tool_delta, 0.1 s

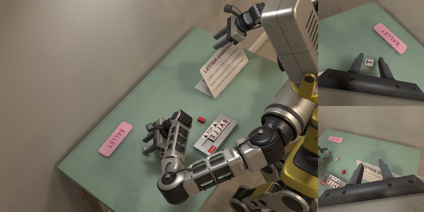R 117 1222 1206, -70 71 7, 11 0 99, 44. L -177 1394 848, -68 73 -2, -2 0 100, 44. Base. Camera 1445, -7 80 59, 100 9 0

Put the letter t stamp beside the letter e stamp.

R500500500 L489500510 B500500500
